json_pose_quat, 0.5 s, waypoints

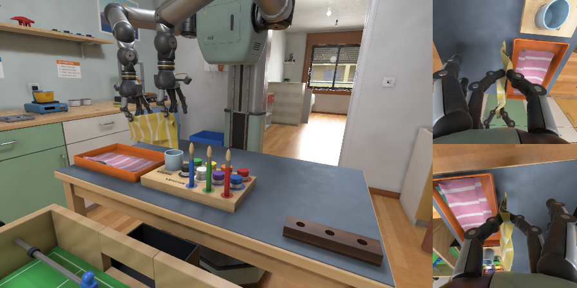R 490 -182 147, 1 2 -100, -99 -15 -2, 0, tips 0 -9 146, 23 77 145, 0 8 148, -23 87 141. L 463 0 185, 1 1 -100, 99 17 1, 0, tips 0 11 146, 23 -78 145, 0 -6 147, -23 -78 145. Base. Camera 1030 637 318, -77 -56 -29, -59 80 2
{"right": {"position": [0.490, -0.182, 0.147], "rotation": [0.012, -0.759, 0.651, 0.001], "gripper": 0.000, "thumb": [0.000, -0.009, 0.146], "index": [0.023, 0.077, 0.145], "middle": [0.000, 0.008, 0.148], "ring": [-0.023, 0.087, 0.141]}, "left": {"position": [0.463, 0.000, 0.185], "rotation": [0.001, 0.643, 0.766, 0.004], "gripper": 0.000, "thumb": [0.000, 0.011, 0.146], "index": [0.023, -0.078, 0.145], "middle": [0.000, -0.006, 0.147], "ring": [-0.023, -0.078, 0.145]}, "base": [0.000, 0.000, 0.000]}

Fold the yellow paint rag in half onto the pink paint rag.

{"right": {"position": [0.490, -0.178, 0.148], "rotation": [0.010, -0.759, 0.651, -0.001], "thumb": [0.000, 0.008, 0.137], "index": [0.023, 0.077, 0.146], "middle": [0.000, -0.020, 0.132]}, "left": {"position": [0.463, 0.005, 0.186], "rotation": [0.003, 0.643, 0.766, 0.003], "thumb": [0.000, -0.009, 0.136], "index": [0.023, -0.079, 0.145], "middle": [0.000, 0.020, 0.133], "ring": [-0.023, -0.077, 0.145]}, "base": [0.004, -0.022, 0.000]}
